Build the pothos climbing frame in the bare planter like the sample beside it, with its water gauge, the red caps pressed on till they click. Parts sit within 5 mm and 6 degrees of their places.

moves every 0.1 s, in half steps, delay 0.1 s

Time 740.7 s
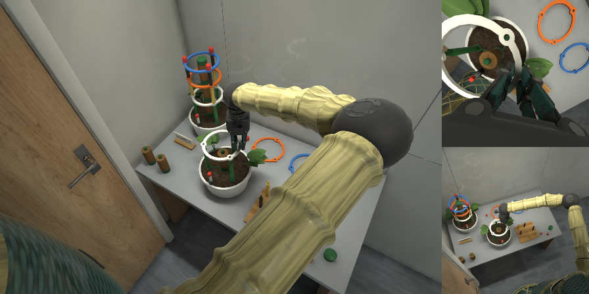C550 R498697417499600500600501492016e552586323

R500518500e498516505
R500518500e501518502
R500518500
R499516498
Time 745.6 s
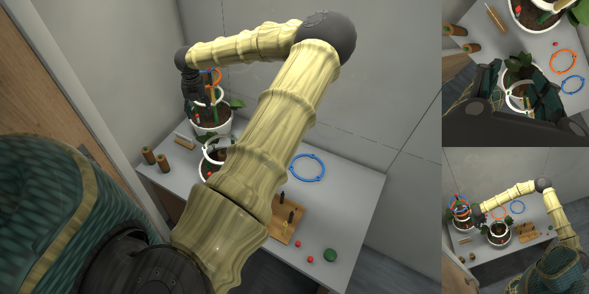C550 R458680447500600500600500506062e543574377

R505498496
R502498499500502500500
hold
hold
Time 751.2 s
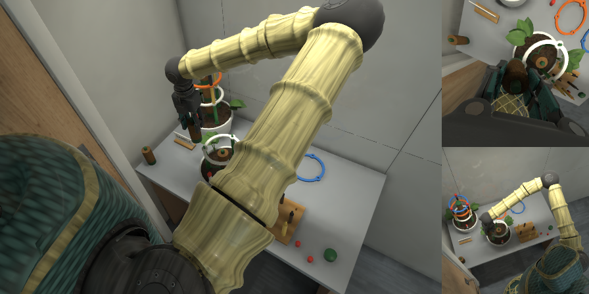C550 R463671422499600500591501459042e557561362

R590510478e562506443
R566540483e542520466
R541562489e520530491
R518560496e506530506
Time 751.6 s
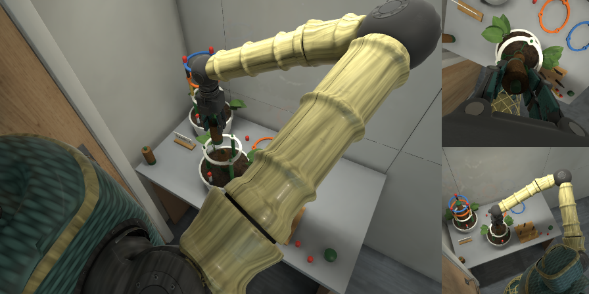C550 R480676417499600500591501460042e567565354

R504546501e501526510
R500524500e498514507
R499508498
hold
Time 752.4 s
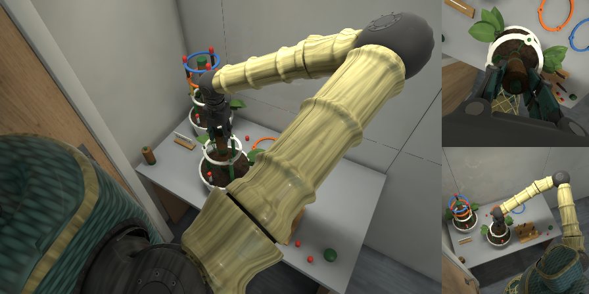C550 R481685417500600500591500459042e567569355

R498498501
hold
R498500501
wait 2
R500502500
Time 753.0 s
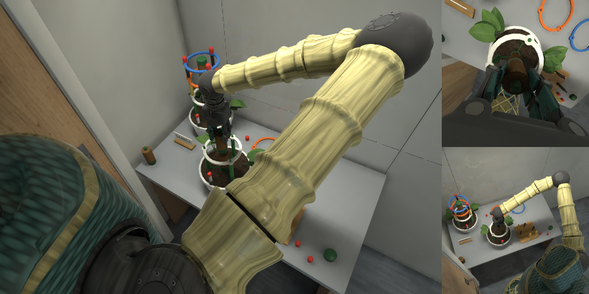C550 R481685417500600500591500459042e566569355

R498504501
R498508501
R500510500
R500514500
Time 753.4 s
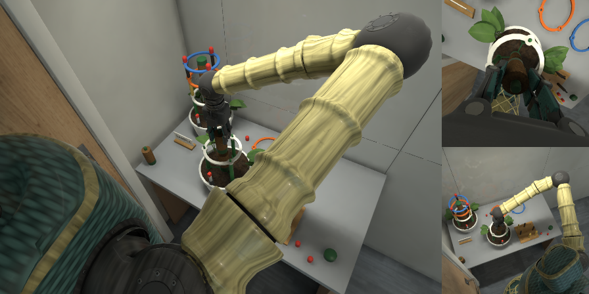C550 R481686417500600500591500459042e566570356

R500516500
R498518501
R498518501
hold
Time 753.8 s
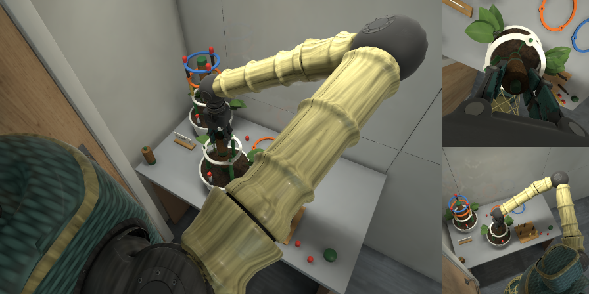C550 R481690418500600500591500459042e565571357

R499502498
hold
hold
R500502500498500501516
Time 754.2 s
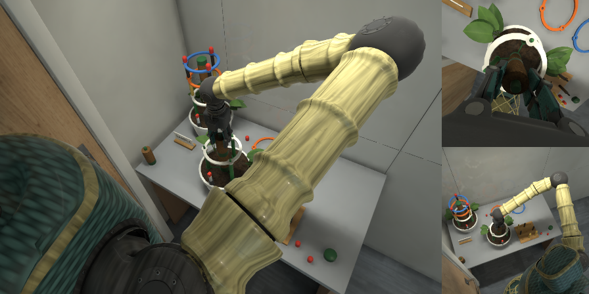C550 R481690417500600500591500459042e565571357

hold
hold
hold
R497494499
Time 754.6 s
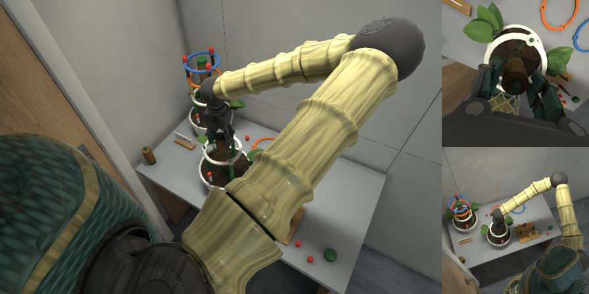C550 R481691418499600499591500459058e566572357

R498470501e507488489
R500440500e510474480
R506420492e515458468
R512416479e520452458
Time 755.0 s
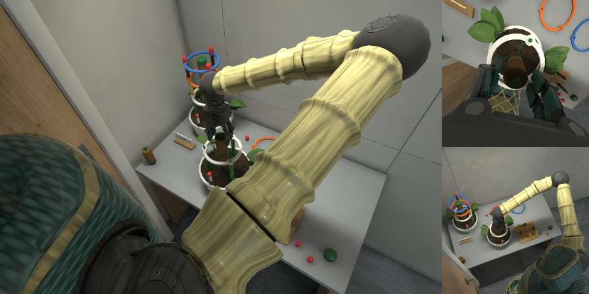C550 R481682417499600500591500460058e568566353

R525440461e532464448
R539470444e540480441
R548506432e549498436
R552530425e551514436
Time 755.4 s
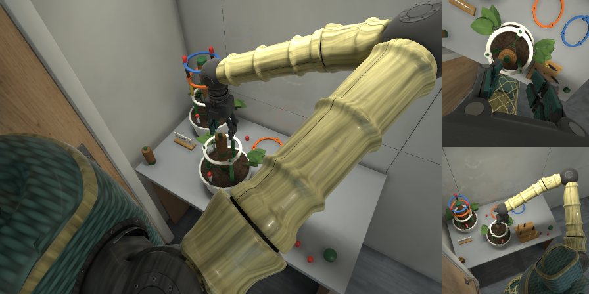C550 R488671407500600500591500460058e576561340

R550544425e546524441
R548552426e544528442
R548556428e543530442
R548554428e538530442
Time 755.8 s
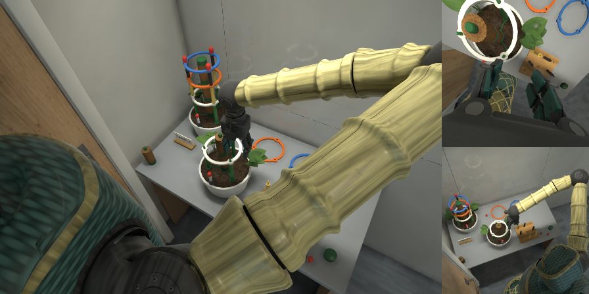C550 R499682391499600500591501460058e586567327

R548554428e539532437
R547554430e536536436
R547556430e537534432
R545558431e535540430
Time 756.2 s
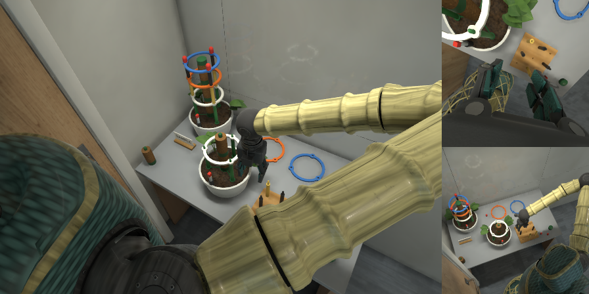C550 R510694375499600500591501459058e595575312

R544564434e530540436
R538570440
R528572455
R518570471
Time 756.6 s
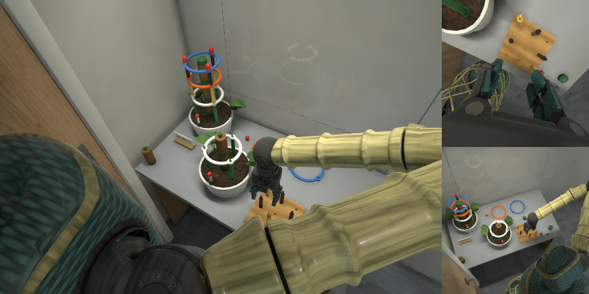C550 R520709361499600500591501459058e600584302

R508556487
R503542495e501530508
R500522500e501518504
Re501502502
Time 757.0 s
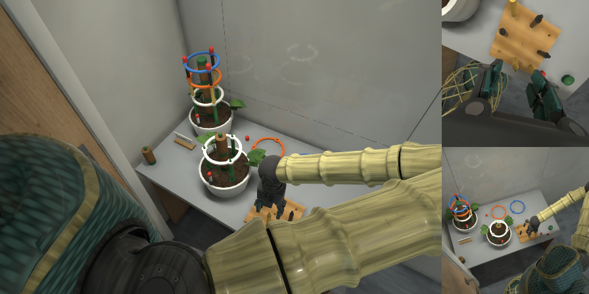C550 R522720359499600499591500459058e600590303

hold
hold
R498526501500502500474
R498554501
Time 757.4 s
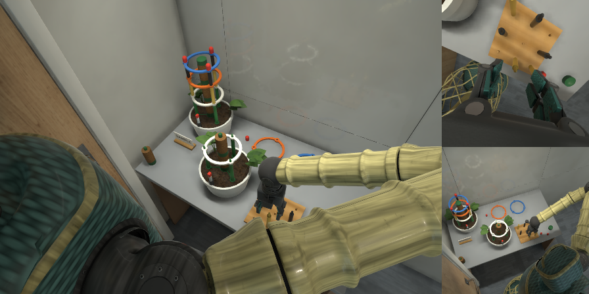C550 R521721359500600500591500459058e599591304

R501566502
R501564502
R498550501e497536516
R497536499
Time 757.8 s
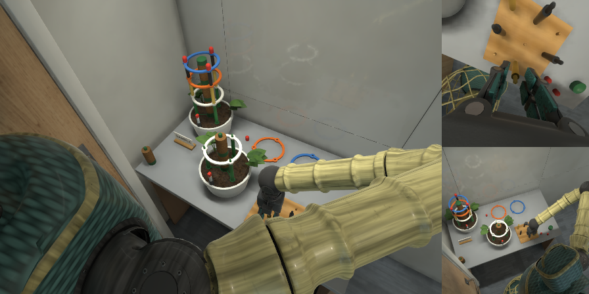C550 R521735359499600499591500458032e598599311

R500518500
R500506500
hold
hold
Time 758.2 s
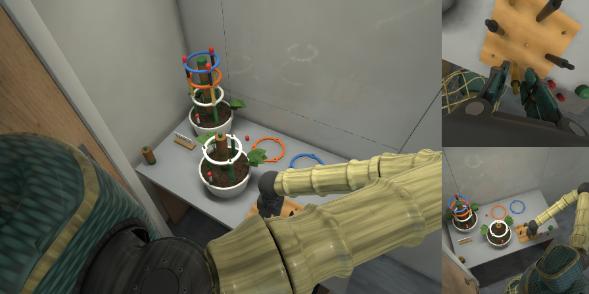C550 R521739359499600500591500458032e598601311

R498498501500500500468
hold
hold
hold
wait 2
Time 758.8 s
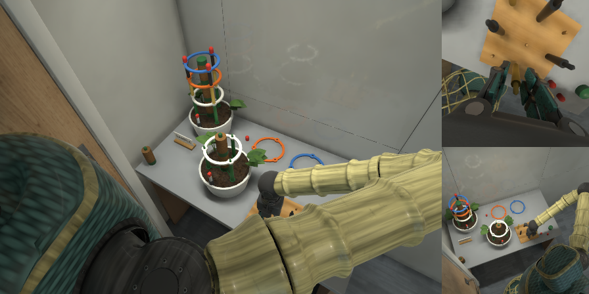C550 R521739359499600500591500458026e598601311

hold
hold
R499494498
R499470498
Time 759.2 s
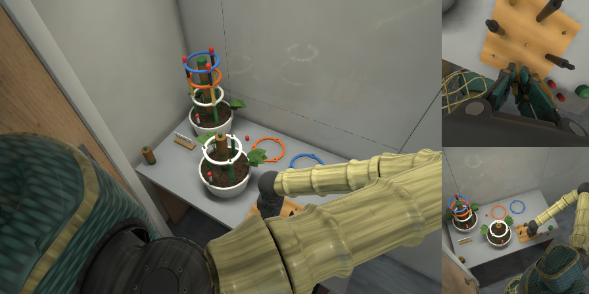C550 R521738359499600500591500458010e598601311

R498440501
R493416504
R488404510500500500500e504448473
R481404521e500450485
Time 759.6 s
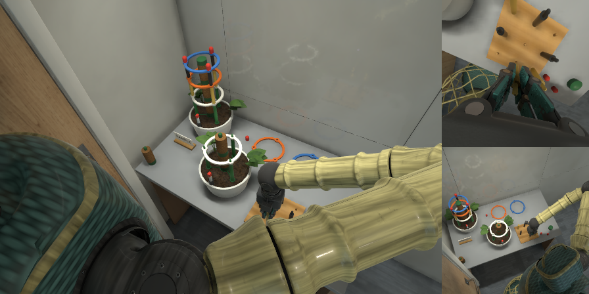C550 R520722360499600500591501458010e599590305

R472410530e492450509
R463414541e484450530
R454420548e478452545
R447428552e472456557
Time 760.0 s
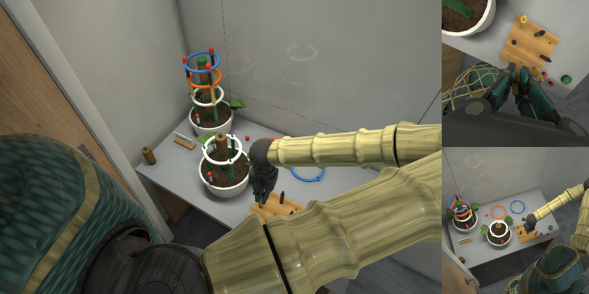C550 R513702368499600500591501459010e596579310

R442436556e468460565
R442440561e463462568
R440444563e457464570
R440448563e458468566
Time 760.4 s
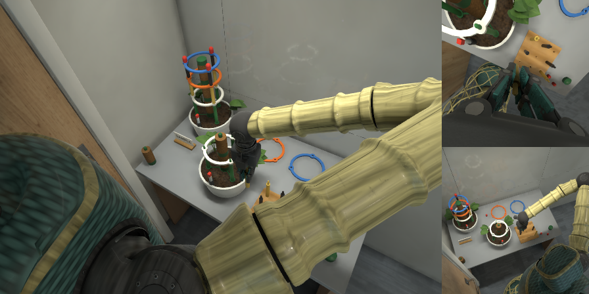C550 R500689381500600500591500459010e588571325

R438446564e459468561
R438444564e454468561
R438446564e452472559
R440446563e451474556
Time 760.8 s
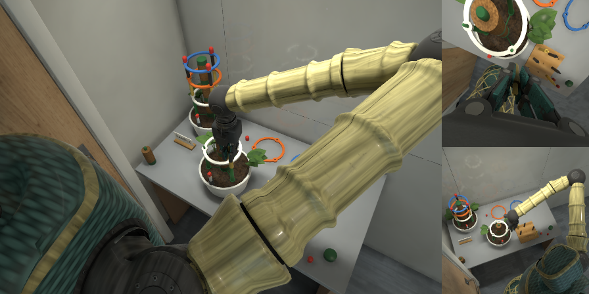C550 R486677395500600499591500459010e578563339

R440446563e453474551
R438450564e446478555
R436458564e444482555
R436480564e445492557
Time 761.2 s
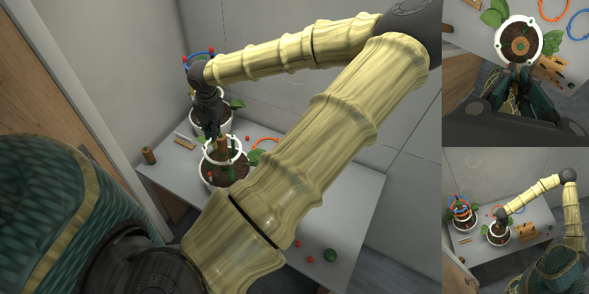C550 R473666409499600499591500459010e566558352

R443506560e445510559
R461536542e458526551
R478558524e476534537
R490558509e485534526
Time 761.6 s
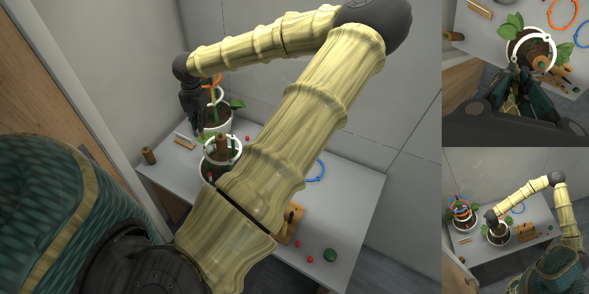C550 R463672419499600499591500459010e556562363

R499544503
R499522498
R499506498
hold
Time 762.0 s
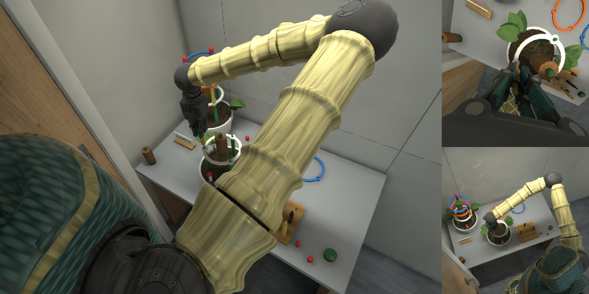C550 R463678419499600500591501459010e556566365

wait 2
R500502500
R500506500
R500508500
R500510500
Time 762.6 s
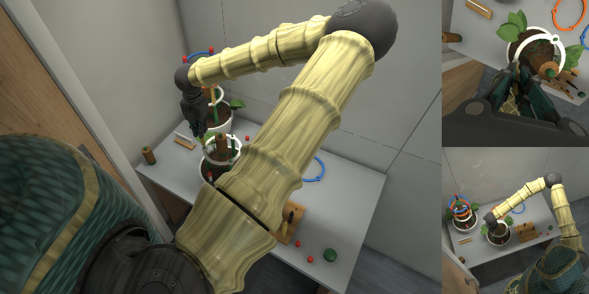C550 R463679419499600500591501459010e555566365

R500516500
R500520500
R500522500e498518507
R500520500e498518507
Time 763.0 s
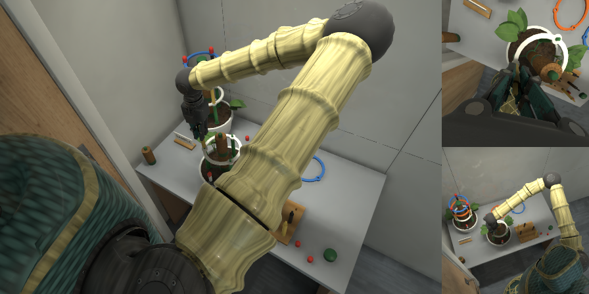C550 R463683419499600500591501459010e555569366

hold
R500502500
hold
hold
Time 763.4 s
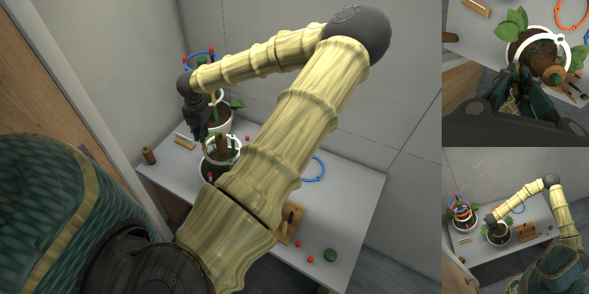C550 R463685419499600500591501459010e555569366

R500502500500500500521
hold
hold
hold
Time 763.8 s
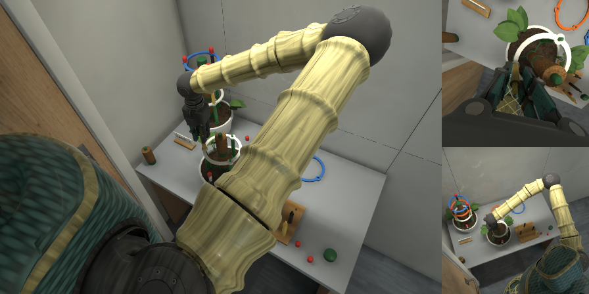C550 R463685419499600500591501459032e555570366

R498482501
R498452501e503474489
R500424500e508460479
R499406498e508448472
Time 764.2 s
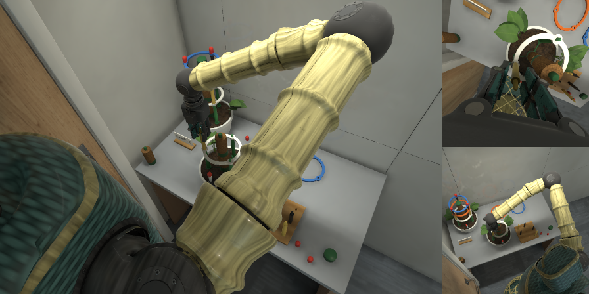C550 R463678420499600500591501459031e556564364

R506410492e513452469
R519428481e523462461
R538462463e537478452
R558504444e550500446
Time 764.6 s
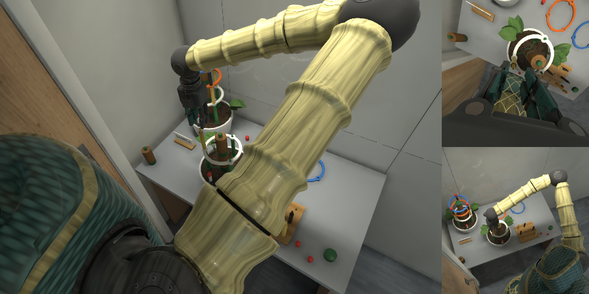C550 R466661416499600500591501459031e562556355

R567532435e559514441
R567542435e559520441
R565546435e557522440
R565548435e554526439
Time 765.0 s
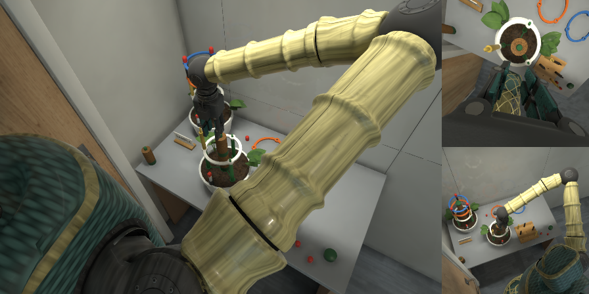C550 R481668402499600500591501459031e575560341

R565548435e551528437
R567548435e548528434
R567548435e550530427
R565546435e547532424
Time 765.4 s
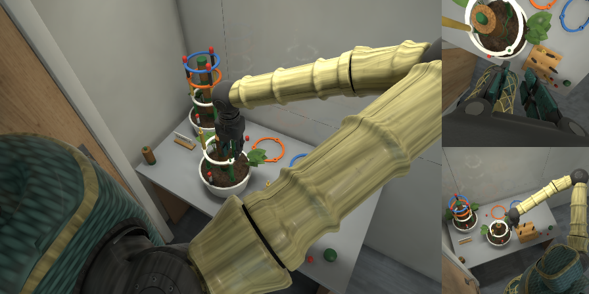C550 R496679388499600500591501459031e587566326

R565546433e544532421
R565546435e540532420
R565546435e538534415
R565546435e533538412
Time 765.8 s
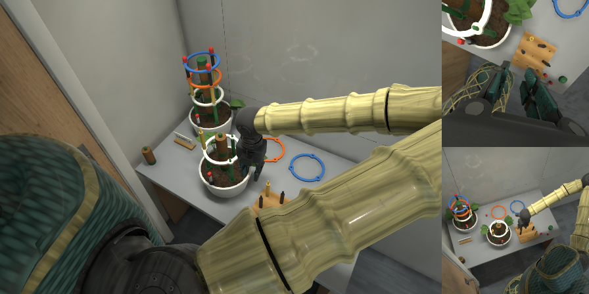C550 R511689373499600500591501459031e596574307

R565548435e530536409
R565548435e528534403
R564548436e522540403
R562554438e517542407
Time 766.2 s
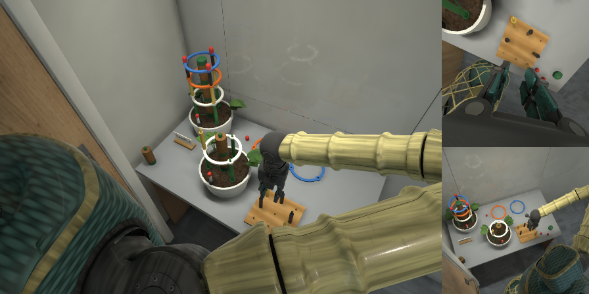C550 R526700359499600500591501459031e602582285

R549562451e509540436
R529568472
R512564490
R502552499
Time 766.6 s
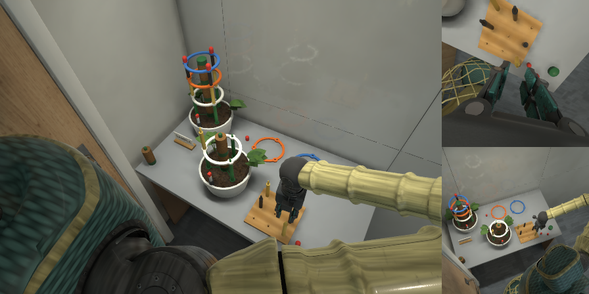C550 R535714350499600500591501459031e604590278

R497534499
hold
hold
R498498501
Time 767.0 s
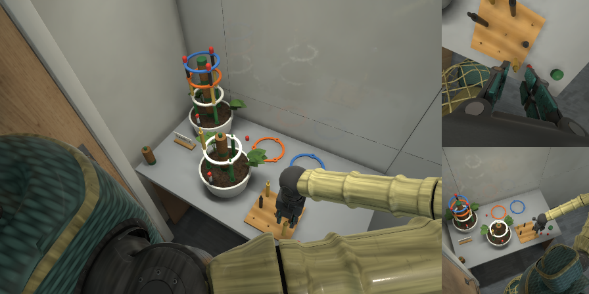C550 R535720350499600500591501459031e604591281

hold
hold
R500526500
R500554500
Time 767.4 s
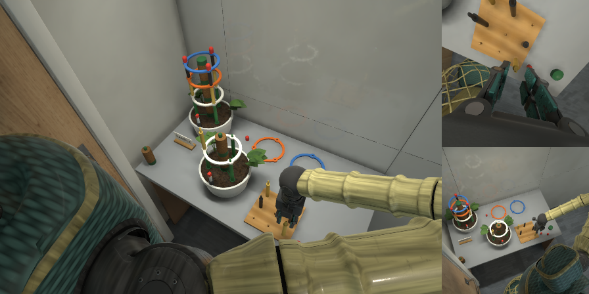C550 R535721350499600500591501459031e604592283

R499566503e496534539
R499564503e498534532
R500552500
R499536498
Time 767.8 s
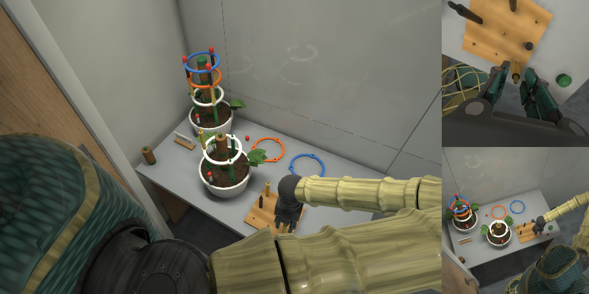C550 R535735350499600500591501459031e603598291

R498518501
hold
hold
hold
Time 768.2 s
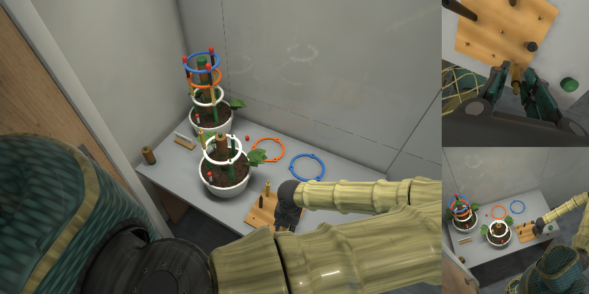C550 R535739350499600500591501459031e603600292

R500500500500500500468
R500500500
hold
hold
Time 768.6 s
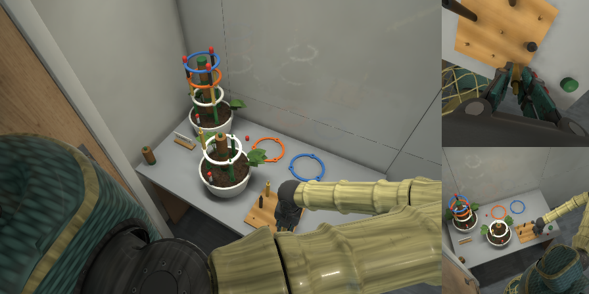C550 R535739350499600500591501459011e603600292

R498494501
R498468501
R499436503
R493414511e504462465
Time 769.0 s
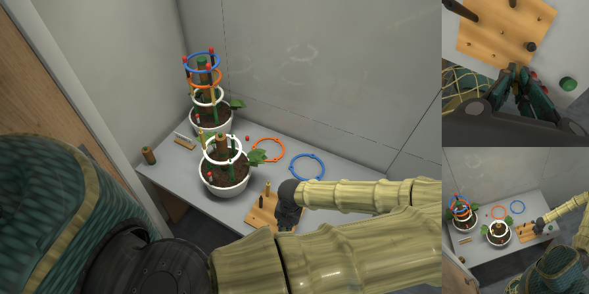C550 R535734350499600500591501459010e603596288

R484406522
R477410541
R470416558
R463426568e484460562
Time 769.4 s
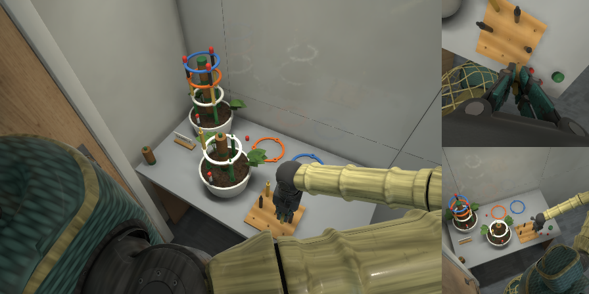C550 R532714357499600500591501459010e602586290

R459436576e479466574
R456444581e475466581
R453450584e469466587
R454452586e468466584
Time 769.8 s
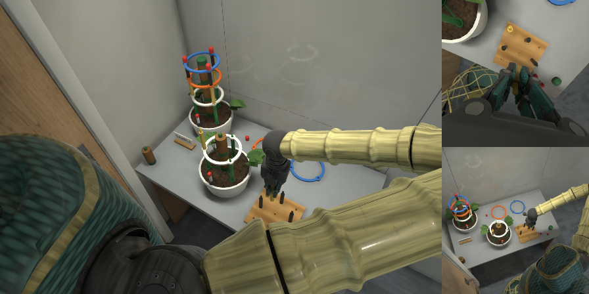C550 R523700374499600500591500459010e597578307

R454454586e465470580
R454452586e462472577
R455454583e462474571
R455454583e460476567
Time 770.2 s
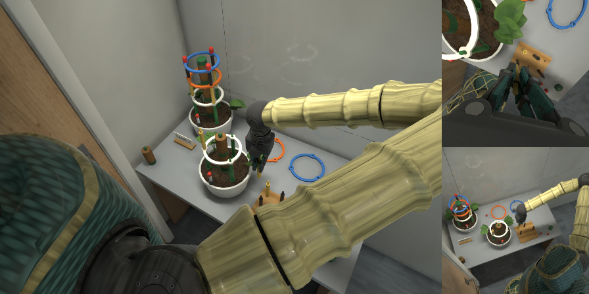C550 R512690393499600499591500459010e588571325

R456454585e458478566
R454452586e455480565
R454452586e453480563
R454454586e452484561
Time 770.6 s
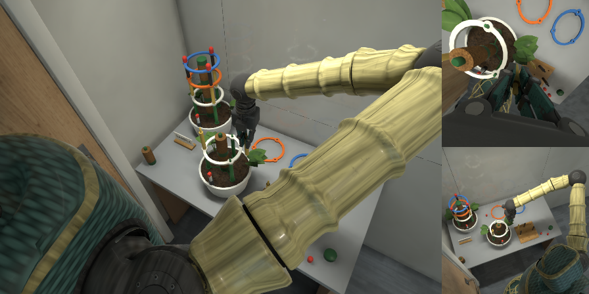C550 R502680412499600499591501459010e578566340

R455460583e452488559
R461480575e455498556
R467502561e465508547
R482524535e475518535
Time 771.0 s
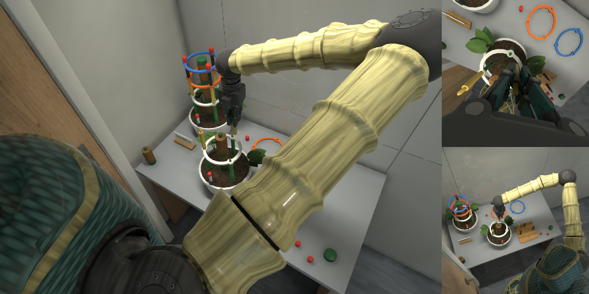C550 R493673429499600499591500459010e568566352

R493534513e488520521
R500522500e498512507
R501508497e499504503
Re500502500
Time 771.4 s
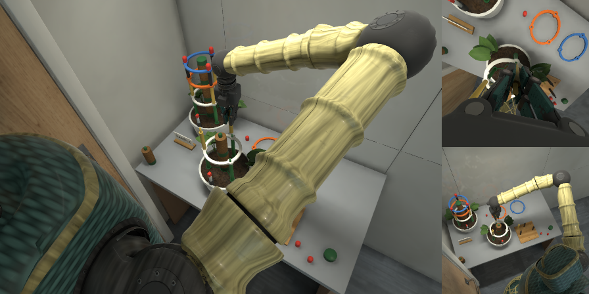C550 R491678432499600500591501459010e567568355

hold
hold
R500502500
R501504502
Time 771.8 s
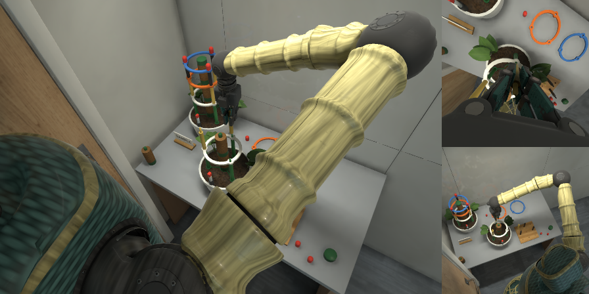C550 R491679432499600500591501459010e567568355

R501508502
R500512500
R499516498
R500520500
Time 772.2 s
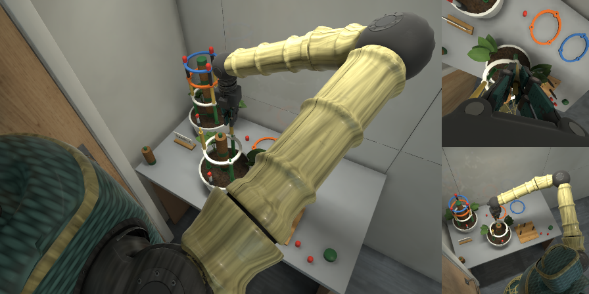C550 R491681432499600500591501459010e567569355

R498520501e498514507
R498518501e501514504
R498512501e501506502
Re499502503
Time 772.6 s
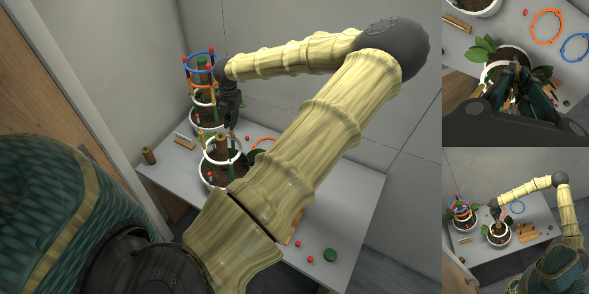C550 R491685433499600500591501459010e567572356

hold
hold
hold
hold
R499502498500498500521
